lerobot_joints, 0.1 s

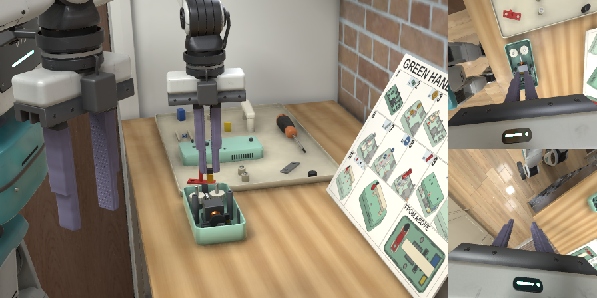R joints 148 74 -123 124 -65 101 -101, 323 -331 236, 0 0 -100, 52 85 0, 49. L joints 108 29 -107 106 103 -79 -7, 419 95 113, 0 0 -100, 99 15 0, 11. Torso joints 383. Base. Camera 529 -1031 574, -7 93 -36, 100 6 -3
{"right_j1.pos": 148.0, "right_j2.pos": 73.9, "right_j3.pos": -123.3, "right_j4.pos": 123.8, "right_j5.pos": -65.2, "right_j6.pos": 101.4, "right_j7.pos": -100.7, "right_grip.pos": 38, "left_j1.pos": 107.6, "left_j2.pos": 28.5, "left_j3.pos": -106.5, "left_j4.pos": 106.3, "left_j5.pos": 102.9, "left_j6.pos": -78.6, "left_j7.pos": -6.9, "left_grip.pos": 8, "t1.pos": 383.4, "forward.pos": 0.0, "left.pos": 0.0, "turn_left.pos": 0.0}

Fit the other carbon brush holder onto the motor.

{"right_j1.pos": 148.1, "right_j2.pos": 73.8, "right_j3.pos": -123.2, "right_j4.pos": 123.8, "right_j5.pos": -65.0, "right_j6.pos": 101.3, "right_j7.pos": -100.6, "right_grip.pos": 38, "left_j1.pos": 105.9, "left_j2.pos": 23.6, "left_j3.pos": -107.5, "left_j4.pos": 105.7, "left_j5.pos": 101.0, "left_j6.pos": -75.6, "left_j7.pos": 2.4, "left_grip.pos": 0, "t1.pos": 383.2, "forward.pos": 0.0, "left.pos": 0.0, "turn_left.pos": 0.0}
